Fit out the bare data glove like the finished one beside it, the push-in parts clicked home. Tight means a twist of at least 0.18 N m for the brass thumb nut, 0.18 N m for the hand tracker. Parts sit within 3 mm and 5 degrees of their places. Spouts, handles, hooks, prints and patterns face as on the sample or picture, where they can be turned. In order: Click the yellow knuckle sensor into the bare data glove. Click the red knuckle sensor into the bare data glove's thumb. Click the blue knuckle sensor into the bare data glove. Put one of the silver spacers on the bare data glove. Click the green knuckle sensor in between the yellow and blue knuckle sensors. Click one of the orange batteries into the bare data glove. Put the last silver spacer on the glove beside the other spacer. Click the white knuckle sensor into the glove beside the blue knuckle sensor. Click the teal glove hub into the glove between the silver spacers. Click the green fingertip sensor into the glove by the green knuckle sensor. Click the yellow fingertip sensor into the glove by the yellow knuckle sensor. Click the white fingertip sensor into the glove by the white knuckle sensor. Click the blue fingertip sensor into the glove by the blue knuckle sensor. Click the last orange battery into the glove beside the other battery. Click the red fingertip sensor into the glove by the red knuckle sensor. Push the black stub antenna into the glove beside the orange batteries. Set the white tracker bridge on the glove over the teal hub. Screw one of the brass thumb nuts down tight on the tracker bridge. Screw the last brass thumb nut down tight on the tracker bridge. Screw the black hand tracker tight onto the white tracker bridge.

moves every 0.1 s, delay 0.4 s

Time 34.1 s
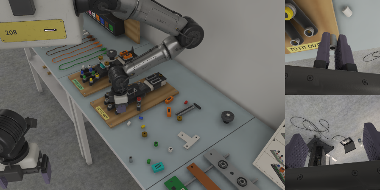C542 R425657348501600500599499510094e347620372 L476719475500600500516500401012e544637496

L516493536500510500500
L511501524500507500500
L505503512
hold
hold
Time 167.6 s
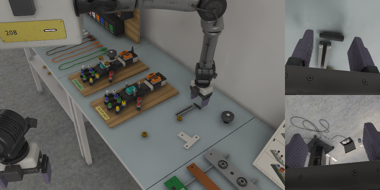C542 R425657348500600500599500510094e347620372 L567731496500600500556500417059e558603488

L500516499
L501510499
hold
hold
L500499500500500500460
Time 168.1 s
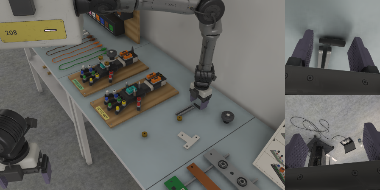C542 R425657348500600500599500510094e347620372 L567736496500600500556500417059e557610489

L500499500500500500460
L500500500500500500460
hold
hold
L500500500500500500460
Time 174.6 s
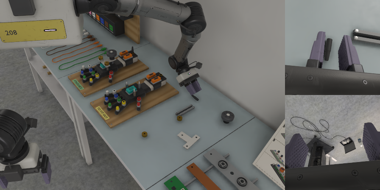C542 R425657348500600500599500510094e347620372 L566727508547558434418500442025e547626503

L502513501
L502516501
L501514501
L501508501
L501503500
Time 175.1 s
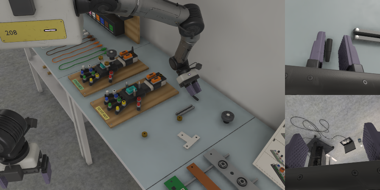C542 R425657348501600500599499510094e347620372 L566729508546558432417500444025e546628504

hold
L500500500500500500474
hold
hold
hold
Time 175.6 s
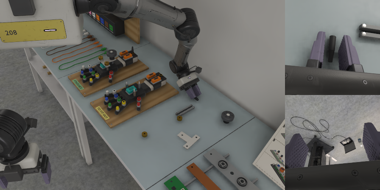C542 R425657348500600500599500510094e347620372 L567734509546558432417500444025e543633505

hold
hold
hold
hold
hold
hold
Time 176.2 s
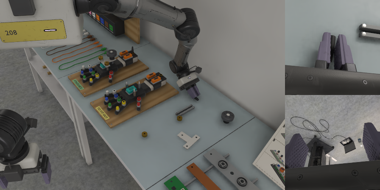C542 R425657348500600500599500510094e347620372 L566734509546558432417500444010e543633505

L499489501500499500500
L498478503502497502500
L492474510510490508500
L485477517517484515500
L477484521520479520500
L474489523520478523500
L472492524519477525500
L472492524518477527500
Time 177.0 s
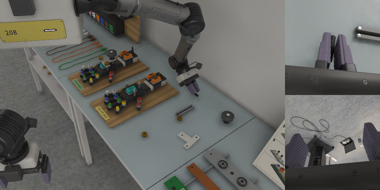C542 R425657348501600500599499510094e347620372 L565727511547563439421500439010e548625503

L472491523515477528500
L472491522513477529500
L473491520510479528500
L475491518507480526500
L476491516505482524500
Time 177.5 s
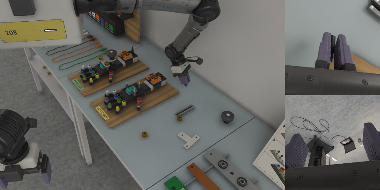C542 R425657348500600500599500510094e347620372 L551720523527595485454499411010e557605492

L478491515503483523500
L479492514502483523500
L477493514501482524500
L475494514499481526500
L478501512498483523500
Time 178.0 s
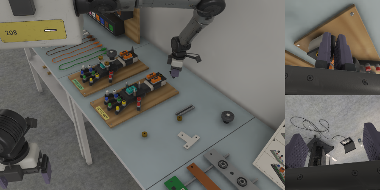C542 R425657348500600500599500510094e347620372 L538715532483599501488499401010e558601491

L485511508498488516500
L492513503499494508500
hold
L500501500
hold
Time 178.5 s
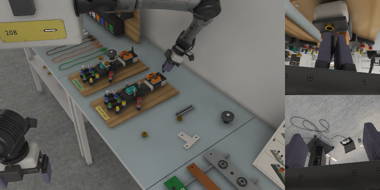C542 R425657348501600500599499510094e347620372 L527714539447584490518500402010e555610497

hold
L500502500
L500505500
L500506500
L500505500
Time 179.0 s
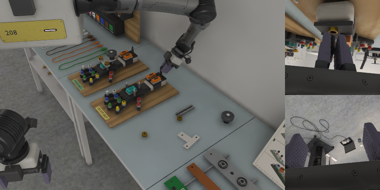C542 R425657348500600500599500510094e347620372 L526716539444582488521500402010e554612498

L500504500
L499503500
L499504500
hold
hold
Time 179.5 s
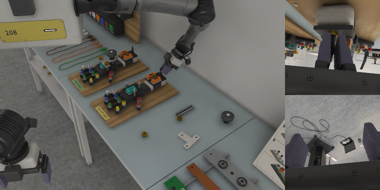C542 R425657348500600500599500510094e347620372 L526718539444582488521500402010e554613499

L499501500
L499498500
hold
hold
L500501500
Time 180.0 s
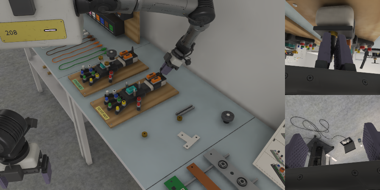C542 R425657348501600500599499510094e347620372 L526718539443581488521500402010e554614499

L500503500
L499504500
hold
L498504500
hold
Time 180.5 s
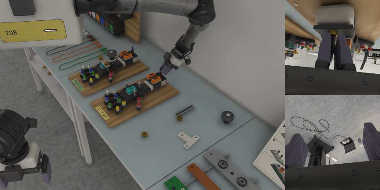C542 R425657348500600500599500510094e347620372 L526718539444582488521500402010e554613499

hold
L499501500
L500498501
L501496501
hold
L500501500
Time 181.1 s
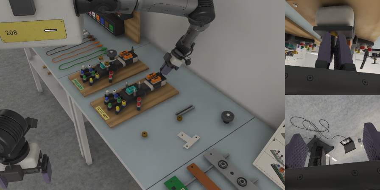C542 R425657348500600500599500510094e347620372 L526719539444582488521500402010e554614499

L500503500
L499504500
L499504500
hold
hold
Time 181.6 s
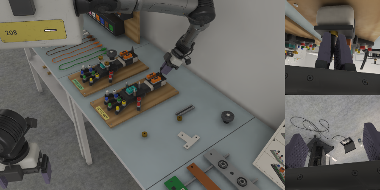C542 R425657348500600500599500510094e347620372 L526718539444582488521500402010e554613499

L499501500
L499498500
hold
hold
L500501500
L500503500
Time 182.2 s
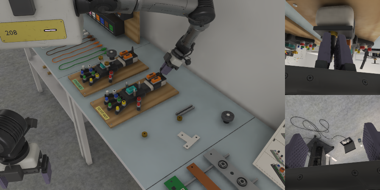C542 R425657348500600500599500510094e347620372 L526718539444582488521500402010e554613499

L499504500
L499504499
hold
hold
L500501499
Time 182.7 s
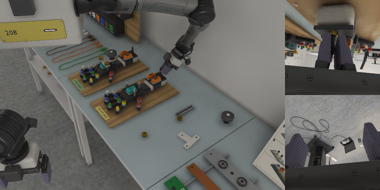C542 R425657348501600500599499510094e347620372 L526718539443581488521500402010e554613499

L502499499
hold
hold
L500501500
L500503500
L499503500
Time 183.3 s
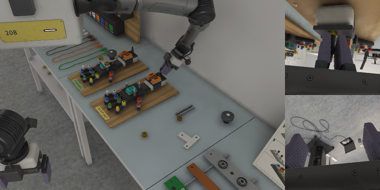C542 R425657348500600500599500510094e347620372 L526718539444582488521500402010e554613498

L499503500
hold
hold
hold
L500504500
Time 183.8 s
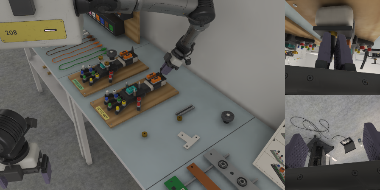C542 R425657348501600500599499510094e347620372 L526719539444582488521500402010e554613499

L499508500
L498510499e497510499
L498512499
hold
hold
L499507500
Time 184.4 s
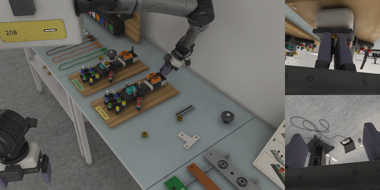C542 R425657348501600500599499510094e347620372 L526720539443581488521500402010e553615499

L500503500
L500502500
hold
hold
hold
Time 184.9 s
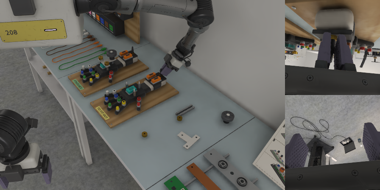C542 R425657348501600500599499510094e347620372 L526720539442581487521500402010e553616498

L500501500
L500499500
hold
hold
hold
L500499500500500500510
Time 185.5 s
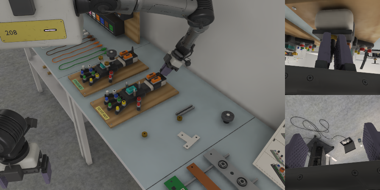C542 R425657348500600500599500510094e347620372 L526720539444582488521500402010e553615498

L500499500500500500509
hold
hold
hold
hold
hold
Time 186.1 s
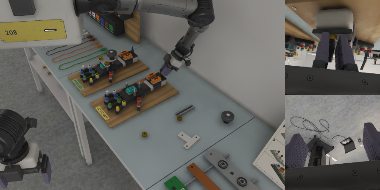C542 R425657348500600500599500510094e347620372 L526720539444582488521500402020e553615498

hold
L500488500
L501476497500501500500
L505472482501506497500
L508478467501510494500
L506488471500509495500
L502495489500504498500
hold
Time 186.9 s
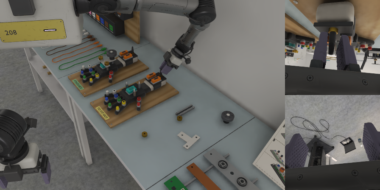C542 R425657348500600500599500510094e347620372 L526715539444582488520500402019e555611497

Le500503496
hold
hold
L500500501e500504497
Le500503496
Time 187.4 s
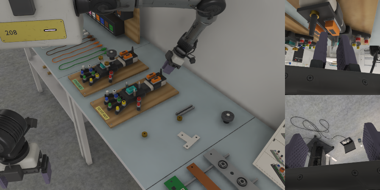C542 R425657348500600500599500510094e347620372 L528709530448585495510500401019e559601489

L500501498500500500527
L503503485500505497500
L509509461500513492500
L514513441500518489500
L514515436500519488500
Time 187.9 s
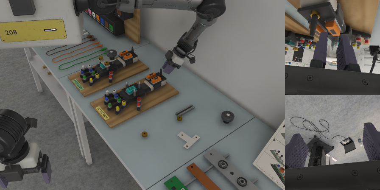C542 R425657348500600500599500510094e347620372 L528709530448585494510500401019e559602488

L511512450499516490500
L507507470499510494500
L504503486500505497500
L503502491500503498500
L502502490499502498500
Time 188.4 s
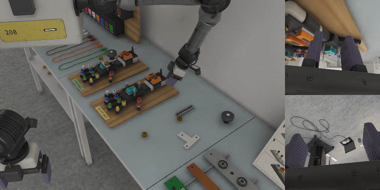C542 R425657348500600500599500510094e347620372 L532714510460591505489500401038e560594485

L502502491499502498500
L502502491499503499500
L502502491500503499500
L502502490500503498500
L502502490500503498500
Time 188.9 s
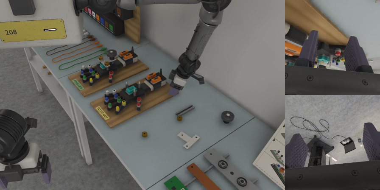C542 R425657348500600500599500510094e347620372 L534716499467594507477500403046e560593484

L502502491500503498500
L503502491500503498500
L502502490500503499500
Re500501500 L502503489500503499500e501502493
L502503490501503498500
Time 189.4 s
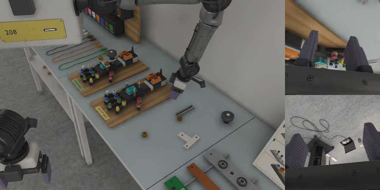C542 R425657348500600500599500510094e347620372 L535717495471595508472500404046e560593483

L502502489500504497500
Re500500500 L502502487e501501491
L500503487500503499500e500502497
L502504490500503498500
L504508490499503497500
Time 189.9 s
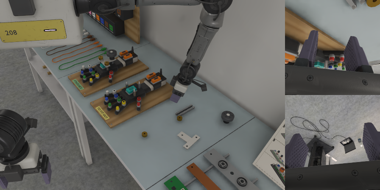C542 R425657348500600500599500510094e347620371 L537718491473596509468500405046e561593480

L503502490499503497500
L503501489499503497500
L502502490499503498500
L501503492499503498500
L502502491499503498500
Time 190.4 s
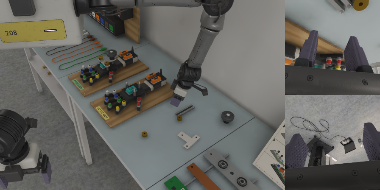C542 R425657348500600500599500510094e347620372 L537720486476597509463500407046e561594479

L503502490500503498500
L503502490500503498500
L503503490499503498500
L506506474497508496500
L510510453495514493500
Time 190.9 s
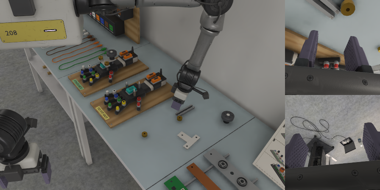C542 R425657348500600500599500510094e347620372 L538721480480598509458500409046e560595480

L512513439494518491500
L513515438494518490500
L511516450494515492500
L507516466495511495500
L504512482497506497500
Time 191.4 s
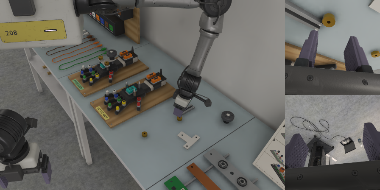C542 R425657348500600500599500510094e347620372 L541723469487599507447499415046e560599484

hold
hold
hold
L499508501
L498515501
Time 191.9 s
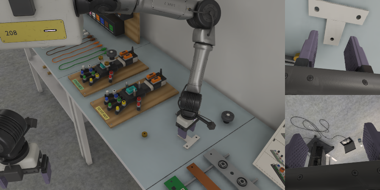C542 R425657348500600500599500510094e347620372 L545731447500600500429500430046e555616491

L497518501
L499516500
L501510500
hold
L501500500501500500500
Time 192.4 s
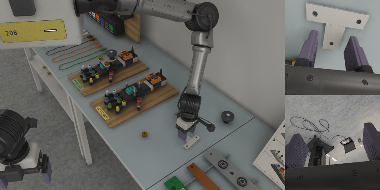C542 R425657348500600500599500510094e347620372 L545734447500600500429500430046e553620492

L500500500501500500460
L500500500500500500460
L499500500500500500460
hold
L500500500500500500460
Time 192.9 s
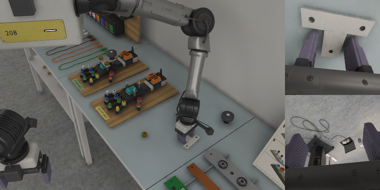C542 R425657348500600500599500510094e347620372 L545738447500600500429500430046e551625493

hold
hold
hold
hold
hold
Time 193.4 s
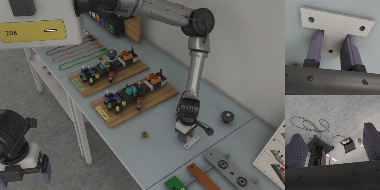C542 R425657348500600500599500510094e347620372 L545738447500600500429500430031e551625493

L498492501500503500500
L495484502500508500500
L488484504500521500500
L479491507500533500500
L472497509500541500500
L471500510500544500500
L473501509500543501500
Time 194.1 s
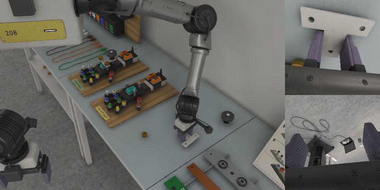C542 R425657348501600500599499510094e347620372 L543733448500600500420500440030e554619492

L475503508500539501500
L481507506500529500500
L488510504500519500500
L494510502500509500500
L498508500
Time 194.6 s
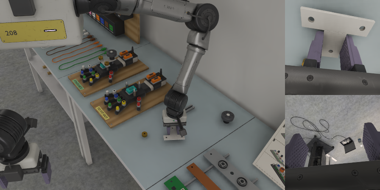C542 R425657348500600500599500510094e347620372 L530733452500600500400500502030e554619491

L500506500500500500500
hold
L500501500
hold
hold
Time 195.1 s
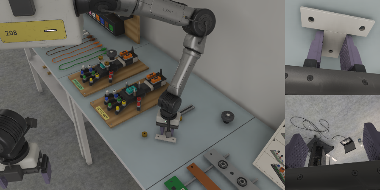C542 R425657348500600500599500510094e347620372 L526738454500600500404500526030e552624492

L501500500500500500515
hold
hold
hold
hold
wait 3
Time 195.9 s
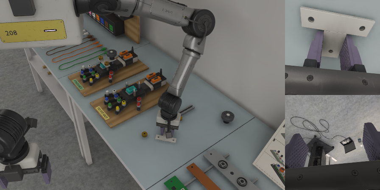C542 R425657348500600500599500510094e347620372 L526738454500600500403500526035e552624492

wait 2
L499490500
L499480500
L500480500
L500488501
L499495500
hold
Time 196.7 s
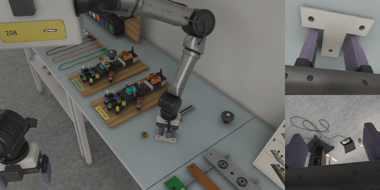C542 R425657348500600500599500510094e347620372 L526735454500600500404500526045e553621492

L500500500
hold
L500501500
L500507500
L501514500
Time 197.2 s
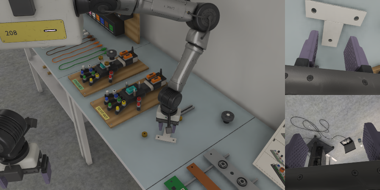C542 R425657348500600500599500510094e347620372 L526731454500600500404500526045e554618491

L500518501
L501516500
L500510500
hold
hold
L501500499500500500460
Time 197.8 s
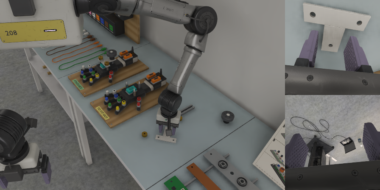C542 R425657348500600500599500510094e347620372 L526735454500600500403500526045e553622492

L501500500500500500460
L500500500500500500460
hold
L500500500500500500463
hold
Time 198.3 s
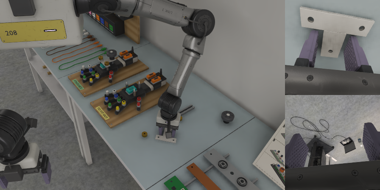C542 R425657348500600500599500510094e347620372 L526738454500600500403500526045e551624492

hold
hold
L500491500500503500500
L500484499500509500500
L502485498500521500500
L502492499500532500500
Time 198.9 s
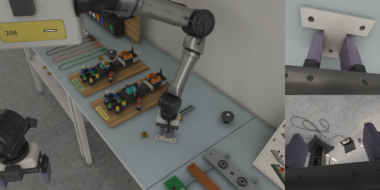C542 R425657348500600500599500510094e347620372 L526738454500600500403500526030e551624492

L501497498500541500500
L501499498500544500500
L502501498500543500500
L502503499500538500500
L501507499500529500500
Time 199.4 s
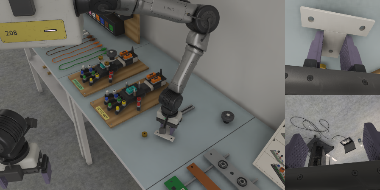C542 R425657348500600500599500510094e347620372 L526733453500600500418500557030e554619490

L500510499500520500500
L500510499500510500500
L501508500
L500506500
hold
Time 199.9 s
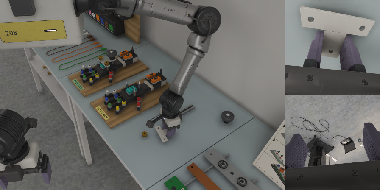C542 R425657348500600500599500510094e347620372 L527735452500600500469500595030e555619486

L500501500500500500500
hold
hold
L500500500500500500515
hold
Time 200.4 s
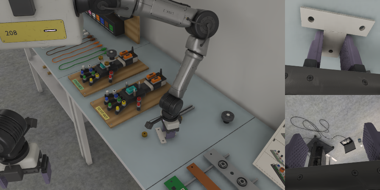C542 R425657348500600500599500510094e347620372 L527738452500600500474500597030e554622486

hold
hold
hold
hold
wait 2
L500493500
